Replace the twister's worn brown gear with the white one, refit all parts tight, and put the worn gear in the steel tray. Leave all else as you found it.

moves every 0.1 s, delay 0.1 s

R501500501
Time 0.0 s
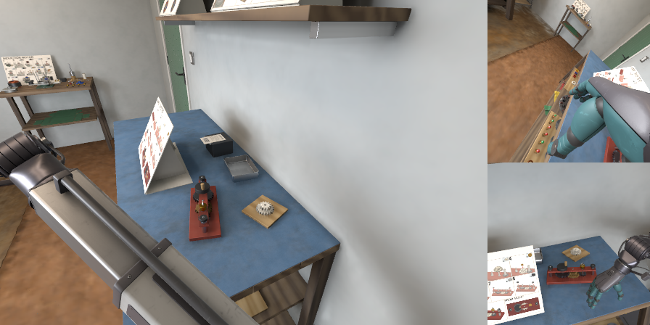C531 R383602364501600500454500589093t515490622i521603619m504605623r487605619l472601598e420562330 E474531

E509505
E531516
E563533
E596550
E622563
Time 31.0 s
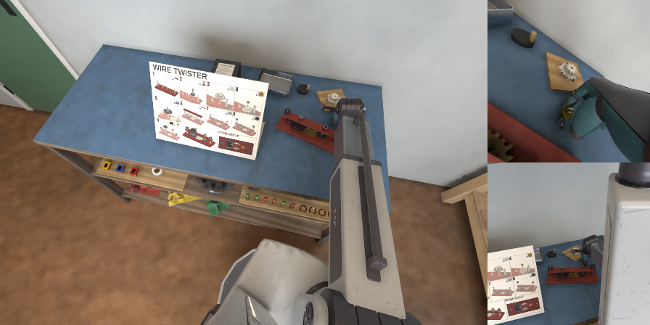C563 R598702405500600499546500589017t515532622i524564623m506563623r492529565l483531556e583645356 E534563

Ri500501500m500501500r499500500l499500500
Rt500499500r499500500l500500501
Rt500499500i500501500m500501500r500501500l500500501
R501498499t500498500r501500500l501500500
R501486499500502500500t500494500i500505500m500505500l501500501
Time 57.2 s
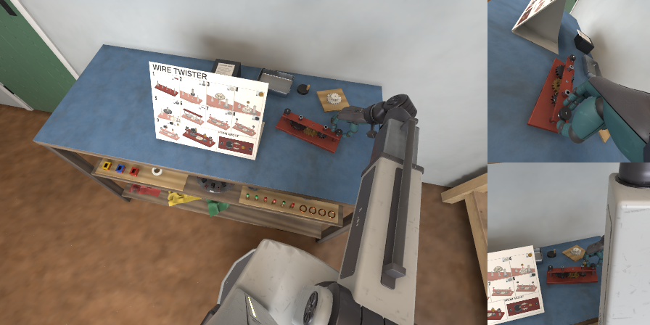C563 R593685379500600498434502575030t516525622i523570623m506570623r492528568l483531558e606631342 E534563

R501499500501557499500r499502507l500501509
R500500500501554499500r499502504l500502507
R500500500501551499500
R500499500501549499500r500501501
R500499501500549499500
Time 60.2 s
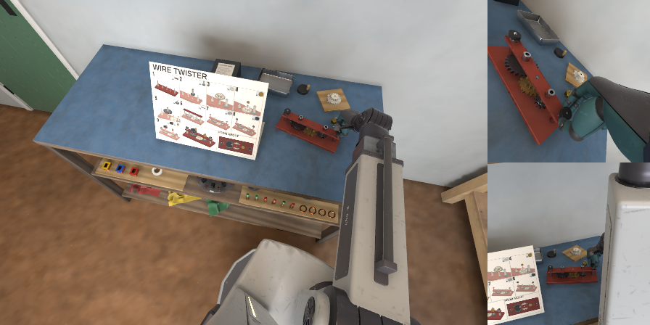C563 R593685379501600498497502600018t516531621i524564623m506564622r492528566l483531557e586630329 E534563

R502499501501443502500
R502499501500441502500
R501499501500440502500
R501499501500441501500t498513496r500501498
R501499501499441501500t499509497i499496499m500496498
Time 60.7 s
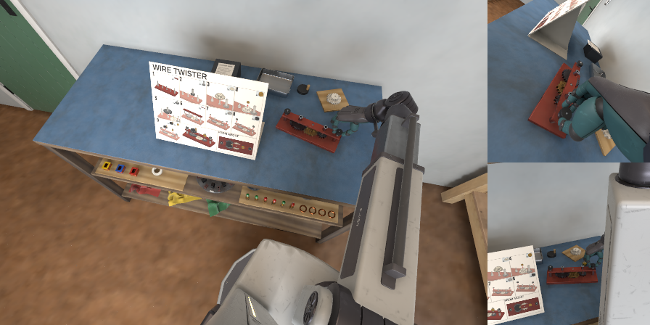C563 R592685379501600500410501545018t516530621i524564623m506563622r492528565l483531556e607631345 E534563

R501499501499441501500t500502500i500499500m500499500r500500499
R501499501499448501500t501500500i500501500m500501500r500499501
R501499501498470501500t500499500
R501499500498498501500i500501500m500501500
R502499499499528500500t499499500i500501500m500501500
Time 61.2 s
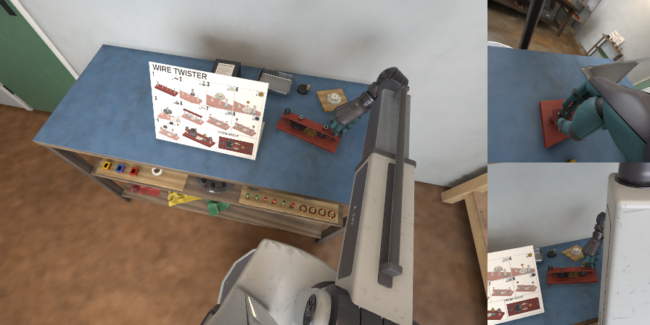C563 R592685379500600500406500466022t517529622i524566623m506565622r492528565l483530556e609631369 E534563

R502500499500550500500t499497500i500503500m500504500
R501500500500558500500i500503500
R501499500500559501500m500503500r500501501l500500501
R500499499501559500500m500502500r500500503l500500502
R501500499501559500500t500499500i500501500r499502506l499501507
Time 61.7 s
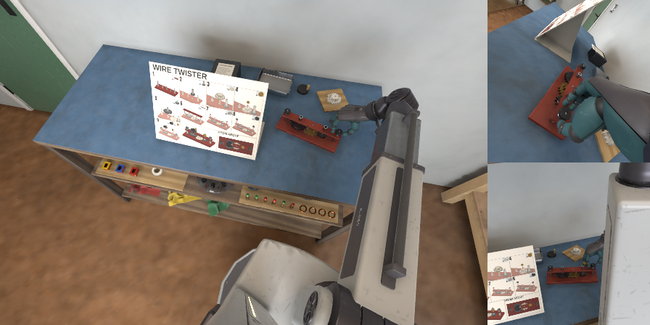C563 R593685379500600499418501557028t516526622i524569623m506569623r492528566l483530557e609631348 E534563

R501500499501559500500m500501500r499502506l500500508
R501500500500558499500r499502508l500501510
R500499500501555499500r500502506l500501507
R500499500501551499500r500501503l500502505
R500499500501549499500r500501501l500501502
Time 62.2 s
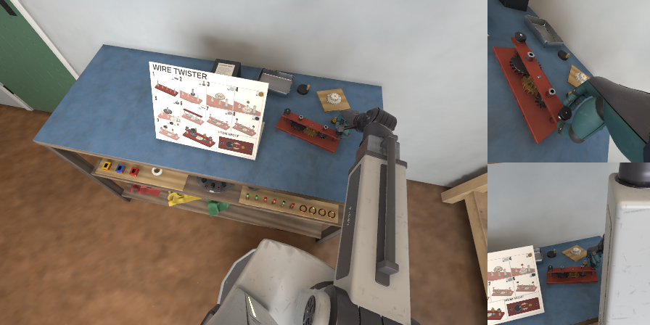C563 R593685379499600498509502600030t516525622i524570623m506570623r491531577l482531568e589630329 E534563

R500500501500549498500r500500501l500501502
R500500501500551498500
R501500501500555499500
R502499501500558499500l500500501
R502499501499560498500
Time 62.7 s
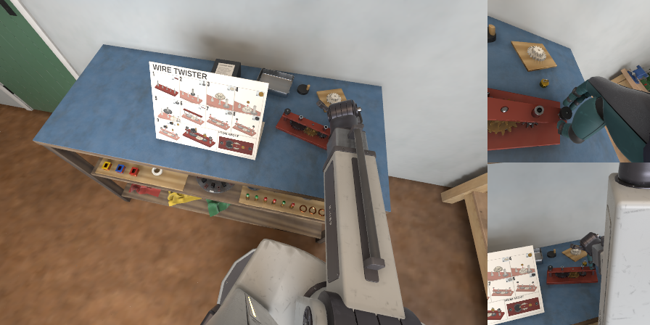C563 R593685379498600499587502549030t516525622i524570623m506570623r491532579l482532570e570630336 E534563

R501499501498559498500
R500499501499559499500
R501500501499559500500t499503500i500498500m500498500
R501500501498559500500t499504500i500496500m500496500
R501499501498548500500t500504500m500496500
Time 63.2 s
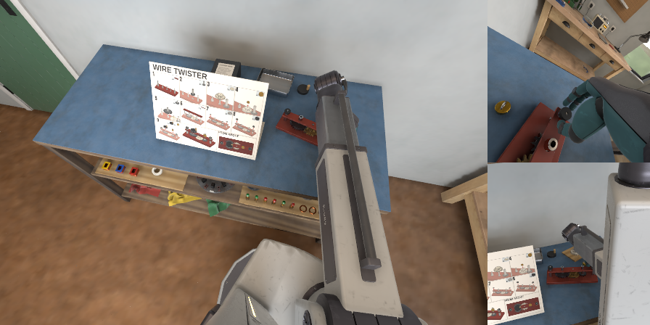C563 R593685379499600500582501443028t515526622i524569623m506569623r491531579l482532570e565631364 E534563

R501499501498524500500t500504500i500496500m500496500
Rt500504500i500496500m500496500
Rt500499500i500496500m500496500
Rt500502499i499499500m500499500
R501500500500489501500t501509497i499497499m500497498r500499497l501500499
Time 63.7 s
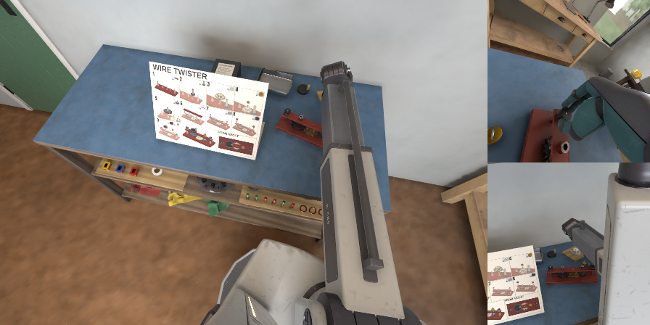C563 R593685379500600499560499420021t515528622i524565623m506565623r491531579l482532570e571631375 E534563

R501500500500466501500t502515495i499495498m500495497r500499496l501499496
R501500500501449500500t502516495i499493498m500493497r500499496l502499496
R501500499501443500500r500499496l502499496
R502500499501441500500t501514496r500499496l502500496
R502500500501441500500r500499496l501499496
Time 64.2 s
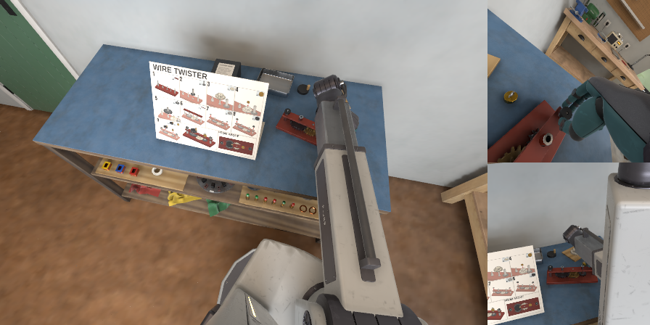C563 R593685379499600498599501484018t516531621i524564623m506564622r492530574l483531565e564630359 E534563

R502500500501441500500m500495498r500499496l501499496
R502500500501441500500t500514495r500499496l500499496
R501500500502444500500
R501500500502447501500r500499496
R502500500502450501500m500494498r500499496l500501499
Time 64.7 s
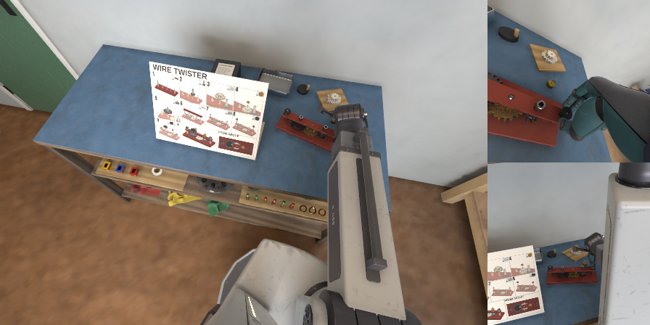C563 R592685379500600497560502580018t515531621i524564623m506564622r492529569l484530559e573630333 E534563

R503500500502451501500
R503500500501451501500r500500496l500501499
R502500501501448501500
R502500501501445502500
R502499501500443502500
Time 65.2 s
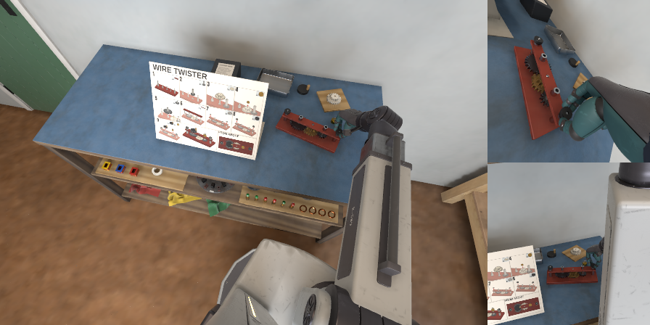C563 R592685379502600499469502595018t515531621i524564623m506564622r492528565l483531557e593630331 E534563

R502499501500441502500
R501499501500440502500
R501500501500441502500
R501500501499441501500
R501499501499441501500
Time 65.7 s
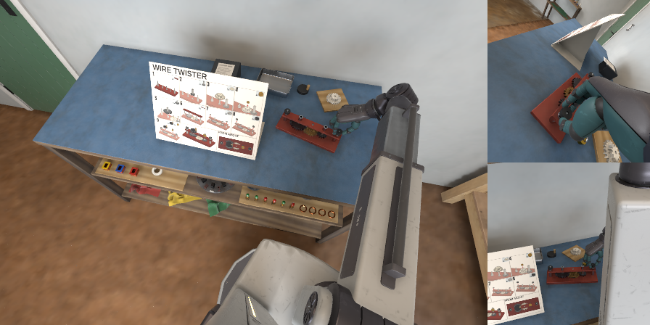C563 R592685379501600501401501515018t515531621i524564623m506565622r492528565l483531557e610631353 E534563

R501497501499457501500
R501495501498481501500
hold
R501498500
hold
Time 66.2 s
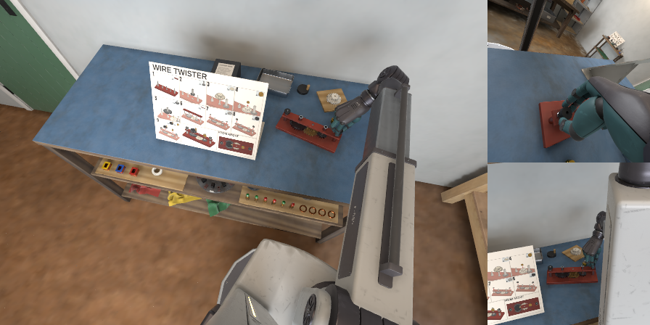C563 R593684379500600500406500465018t515531621i524564623m506565622r492528565l483531557e609630369 E534563

hold
R501499500
R501495500
R501490499500501500500
R502485498500507500500
R504483497500515500500
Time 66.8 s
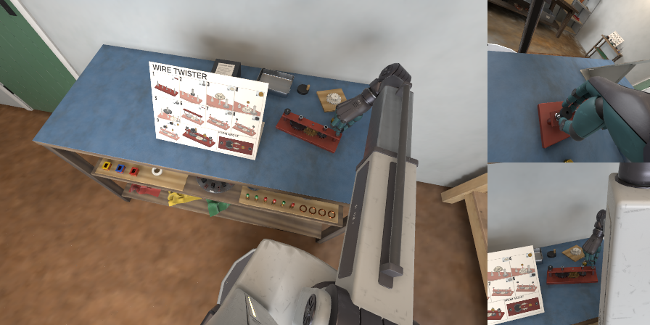C563 R593680379500600500406500467018t515531621i524564623m506565622r492528565l483531557e609628369 E534563

R506489496500525500500
R507498494500533500500
R508504493500538501500
R509507493501539500500
R509509493501539500500
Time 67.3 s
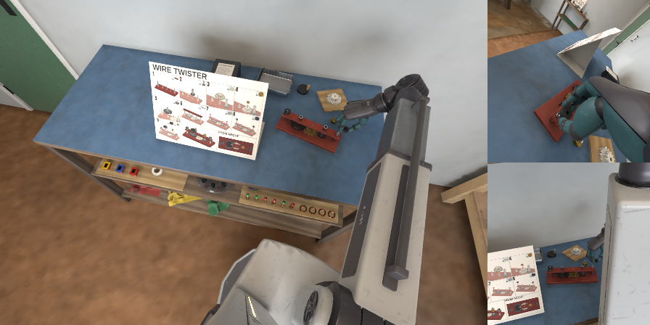C563 R596678377500600499403500522018t515531621i524564623m506565622r492528565l483531557e613625354 E534563

R508509493500539500500
R508509493500538500500
R508509493501538499500
R508509493501538499500
R508509493500539499500
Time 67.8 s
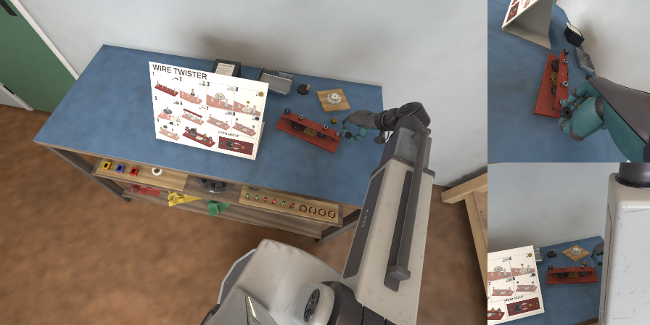C563 R600683373500600499442501582018t515531621i524564623m506565622r492528565l483531557e609628333 E534563

R508509493500539499500
R507509493500539499500
R507509493500539499500
R508509493500539499500t500512496m500493497r500501498
R508509494500539499500
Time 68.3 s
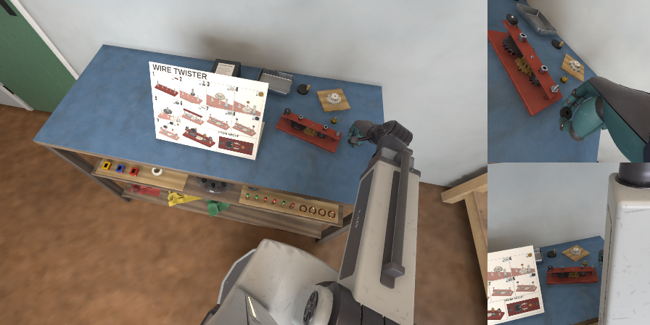C563 R604688369499600499512502599018t515531621i524564623m506565622r492528565l483531557e596632320 E534563

R508509494500539499500
R508509494500539499500
R508508494500539498500
R508509494499539498500
R508509494499538499500
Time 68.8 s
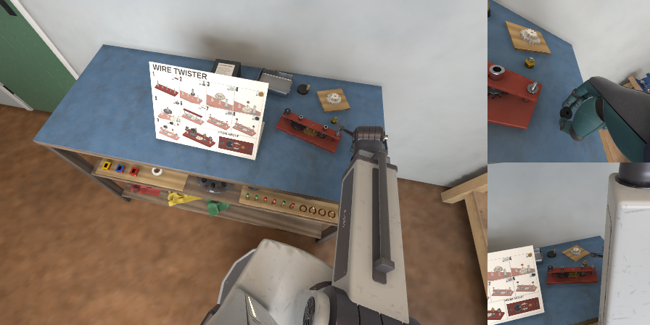C563 R608692366499600499576501565018t514531621i524564623m506565622r492529564l483531557e584635321 E534563

R508509494499538499500
R508509494499539499500
R508509495499536499500
R507511495498531499500
R505514497498519500500
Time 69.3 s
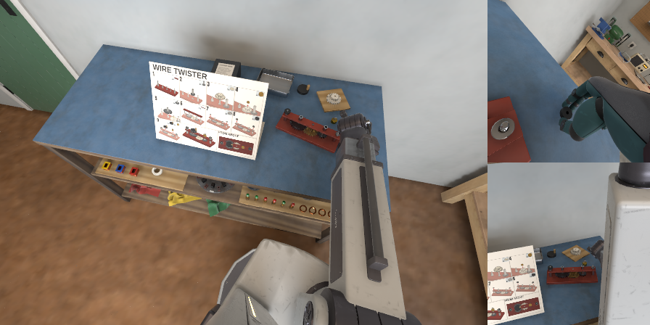C563 R612697362500600500600500501018t514531621i524564623m506565622r492529564l483531557e579640334 E534563

R502515499499508500500
R501510499499503500500
hold
R501501500500500500500
hold
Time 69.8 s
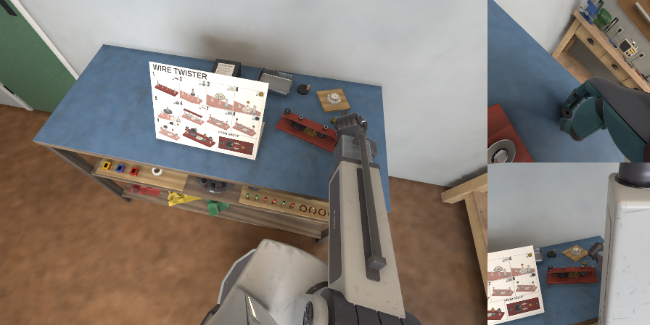C563 R612702362500600499599500489018t514531621i524564623m506565622r492529564l483531557e579644339 E534563

Rt501509497i499495499m499494498
Rt500503499i500498499m500498499r500500499
Rt500499500i500501500m500501500r500500499
Rr499500500
Rt500499500i500501500m500501500r499500500
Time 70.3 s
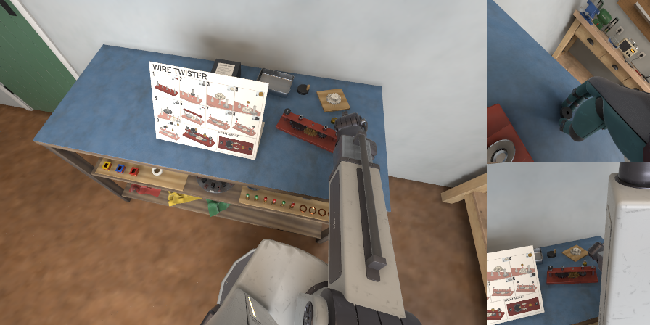C563 R612702362500600499599500489020t514531621i524566623m506566622r492529564l483531557e579644338 E534563

Rt500498500r500500499
R501498500t500496500i500503500m500503500r500500499
R501488500t500492501i500506500m500506500r500500503l500500504
R501480501r500501507l500500505
R498485502500498500500t501496500i500503500m500503500r500501505l500501509
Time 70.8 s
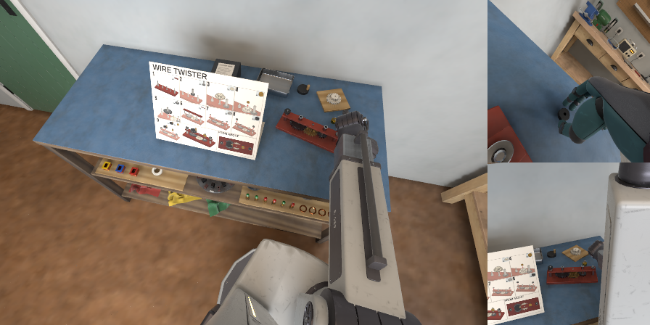C563 R612698362500600499599500489030t514525622i524570623m506571622r492529567l483531559e579642338 E534563

R494493505500494500500t501499500r500500503l500500505
R483489512500485500500r499501503l500500503
R472480519500477500500r499501503l500501502
R467474522500474500500r500501503l500501502
R465472523500472501500r500501503l500501502
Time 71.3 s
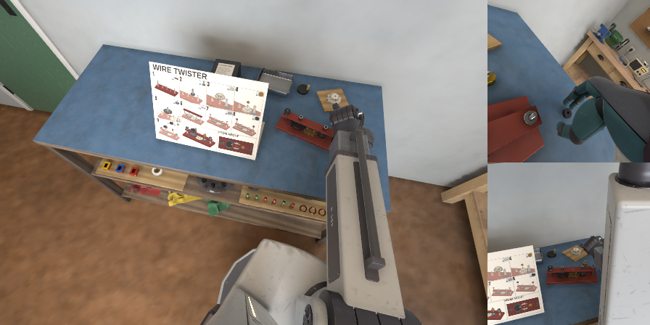C563 R603689368500600498599500515034t515523622i524572623m506572622r491530574l482531565e573635337 E534563

R464475524500470501500r500501503l500501502
R464480525501470501500l500501505
R462489526501469501500r500500502l500500504
R460498527501467501500l500500502
R459501528501466501500l500500501
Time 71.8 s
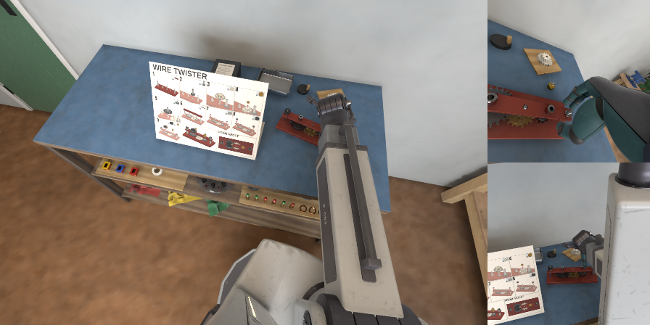C563 R582680381501600498576501565034t515523622i524572623m506572622r492531578l482532570e562626336 E534563

R460501528501466501500
R460500528501467501500
R459499528501467501500
R460499527500467502500
R463499526500468502500
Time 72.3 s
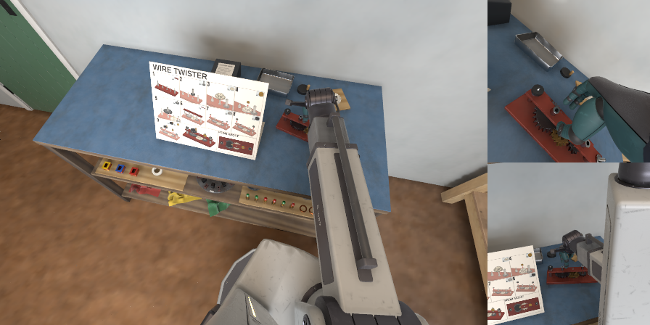C563 R559680396502600499523501597034t515523622i524572623m506572622r492531579l482532570e556626343 E534563

R468500523501473501500
R475500518501479501500
R487500510500488502500
R497500503
hold
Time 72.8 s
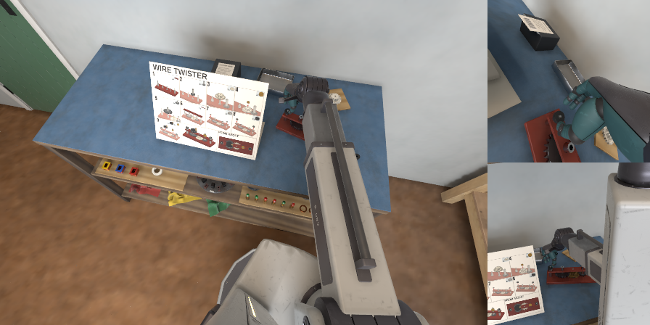C563 R545680405501600499485501599034t515523622i524572623m506572622r492531579l482532570e553626353 E534563

hold
hold
hold
R502507499501500500500
R502514499t500501500m500499500
R501514499t500504500i500497500m500496500
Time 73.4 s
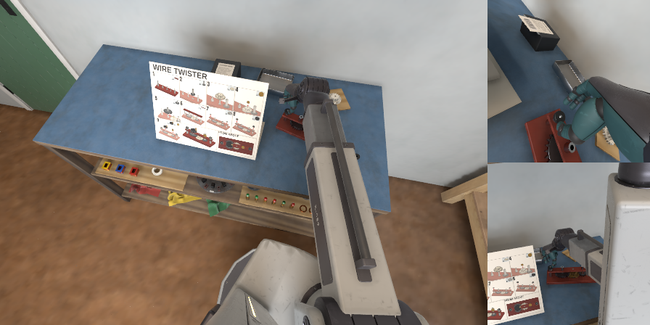C563 R545681404500600499485501599034t515523622i524572623m506572622r492531579l482532570e554627353 E534563

R501511500t500504500
R501506500t500504500i500496500m500496500
R501501500500499500500t500504500i500497500m500496500
Ri500497500m500496500
R502500500500500500500t500503500i500497500m500496500
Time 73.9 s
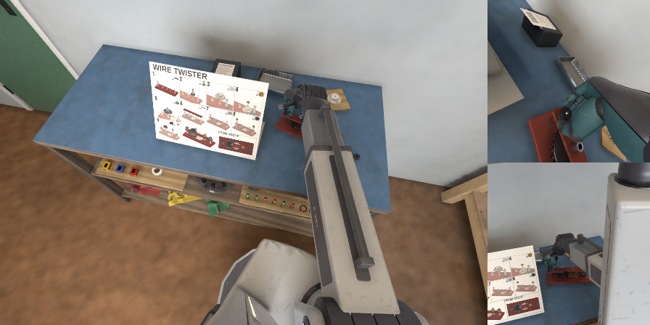C563 R545686404501600500484500599025t515528622i524568623m506567622r492531579l482532570e554631353 E534563

Rt500499500i500497500m500496500
Ri500496500m500501500
Rt500503499i499499500m500499500
Rt501513497i499496499m500495498r500499497l501500498
R501499500500497500500t501514496i499495499m500494498r500499496l501499496
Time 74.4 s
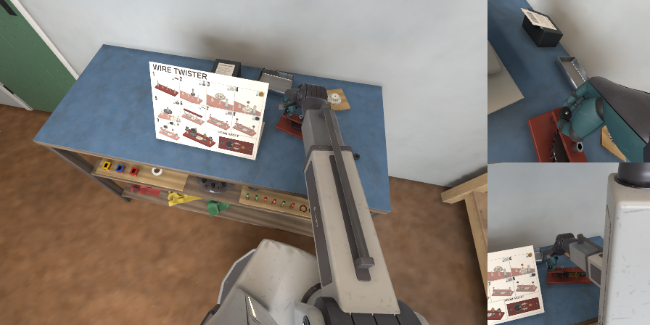C563 R545686404501600500484500599021t515529622i524565623m506565623r492531579l482532570e554631353 E534563

R501500500500478500500t501511497r500499496l502499496
R501500500499458500500t501513496i499493499m500493498r500499496l502499496
R501499501500447500500t501514495i498491498m500492497r500499496l501500496
R501499501500443501500t501516494i498490497m499491496r500499496l501499496
R501499500499442501500t501519493i498490497m499490496r500499496l501499496
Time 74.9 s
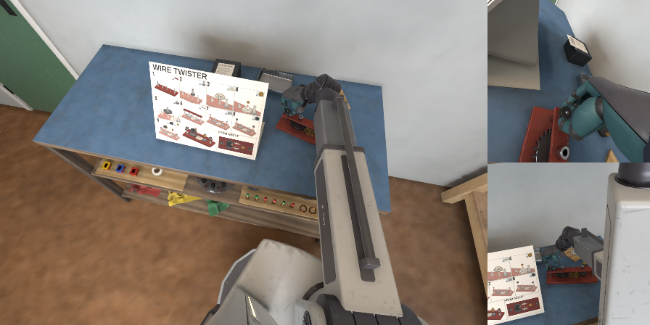C563 R545686404502600500428501570018t516531622i524565623m506563623r492530573l483531563e564631361 E534563

R501499500499442501500t501520492i499489497r500499496l501500496
R501499500499442501500t500519492r500499496l500500497
R501499500499441501500t500517494i499491498m500492497
R501499500499441501500t500507498i499496499m500496499r500501500l500500501
R501499500498443500500t501500500i499500500m500500499r500501502
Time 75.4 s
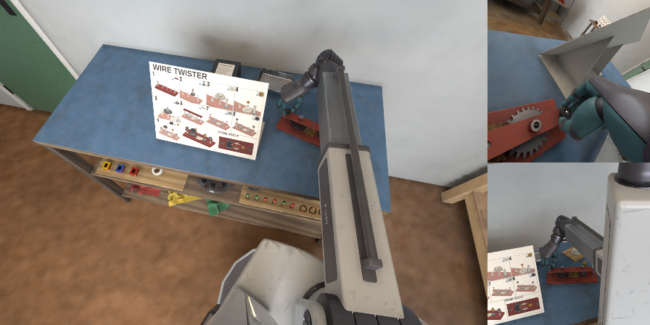C563 R545686404500600501405501468018t516532621i524565623m505563623r492528568l484530559e570632388 E534563

R501499500498461500500t500499500i500501500m500500499
Rt500499500i500501500m500501500r500500501
R501499499499516500500t500499500m500501500
R501500499500543499500t500498500i500502500m500502500
R501500499500556500500t500496500i500503500m500503500
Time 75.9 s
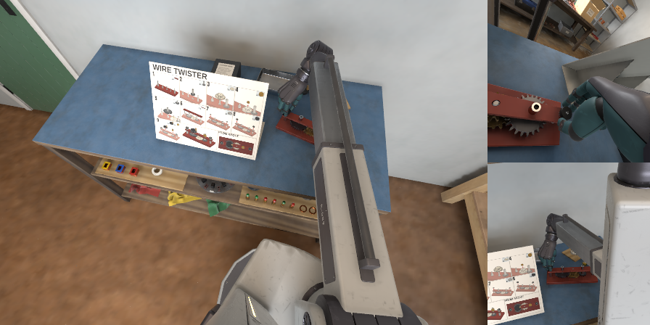C563 R545686404500600500416500445022t516529622i523567623m505566623r492529570l484531560e565632400 E534563

R501499500500559501500i500503500m500503500
R501499500500559500500r500500502l500500502
R501499499501559500500t499499500m501502500r500501503l500499505
R501500499501559500500t499499500l499501508
R500500499501559500500t499501500m501500500r499502506l499502509
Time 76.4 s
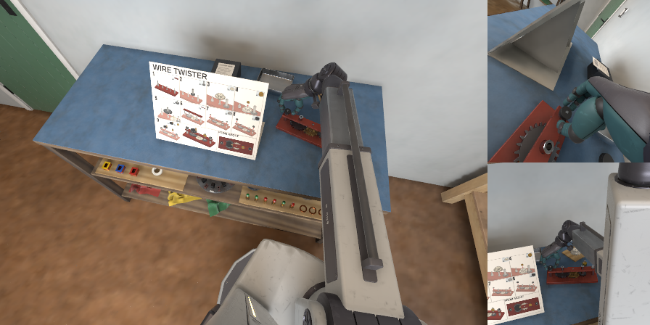C563 R546686404501600499413502549029t516526622i524570623m506570623r492529573l484530563e570631373 E534563

R500500499502557500500t499505500i500496500m500496500
R501499500502555500500m500496500
R500498500502539500500t500504500i500495500m500496500
R500498500502517499500t500504500i500495500m500496500l500501501
R500499500501491499500t500499500m500496500
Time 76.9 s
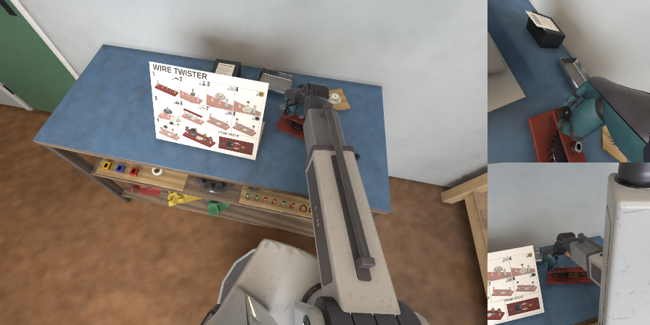C563 R545686404500600499483501599022t515529622i524566623m506566623r491531579l482532570e555631354 E534563

R501500501500465500500t501505498i500497499m500499499r500500499
R501500501500450500500t502514495i499494498m500495497r500499496l501499497
R501500500500445501500t502522492i498490497m500492496
R501499500500442501500t502522492i498489498m500491497r500499496l502499496
R501499501500441501500i498489497r500499496l502500496
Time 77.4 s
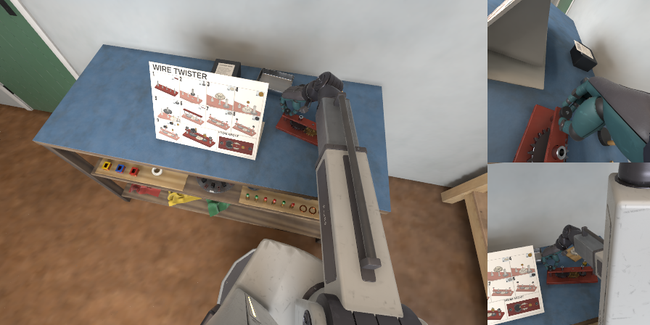C563 R545686404501600500420501560018t515531621i523565623m506564622r491531576l482531567e566631363 E534563

R501499501499441501500t502520492r500499496l502500496
R501499500499441501500r500499496l501499496
R501499500499441500500t501511496i499494499m500495498r500500499l500500499
R501499500499442500500t500501500i500499500m500499500r500501502l500500502
R501499500498453500500t500499500i500501500m500501500
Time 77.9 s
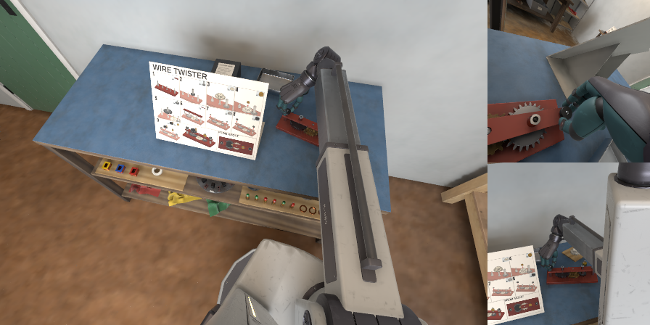C563 R545686404500600502416501446019t515531622i523566623m506564623r491530573l483531563e566632397 E534563

R501499500498476500500l500500502
R501499500499504500500t500499500i500501500m500501500
R501500499499533499500
R501500499500552500500t500496500i500504500m500504500
R501499499500559500500m500505499
